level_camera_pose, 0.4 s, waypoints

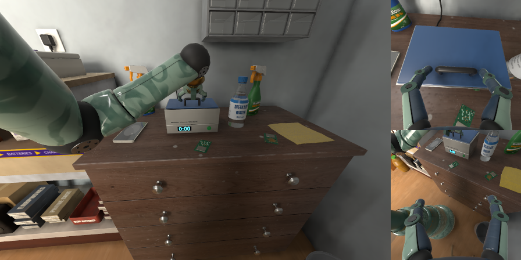R 246 -5 103, -50 64 59, 78 4 62, 83, tips 0 -50 96, 0 49 97. L -12 119 442, -6 68 73, 100 1 7, 64, tips 0 37 96, 0 -37 97. Camera 243, 0 47 88, 100 0 0
R561499276450564559578504562083t500500500i500500500 L497530361494568573600501507064t500500500i500500500

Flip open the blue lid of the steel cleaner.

R562499276450564558578504562083 L497530361495568573600501506050t500493501i500511501
